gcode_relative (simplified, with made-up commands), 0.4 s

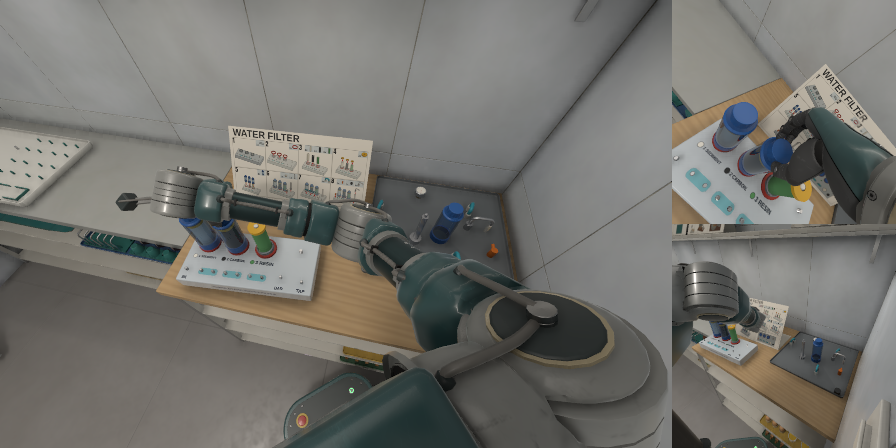R 595 51 210, 0 0 -100, 95 -32 0, 33, tips 14 21 124, 25 68 125, 6 70 125, -10 42 56, -22 42 51. Base. Head -27 56. Camera 117 -34 738, 50 -25 -83, -45 -89 0

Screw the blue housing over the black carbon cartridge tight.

G91 G1 X-0.1 Y0.8 Z-0.2 A0.2 B-0.3 C-15.9 S18.2
M100 (thumb) 1.5 0.2 0.5
M100 (ring) 0.5 1.5 -0.1
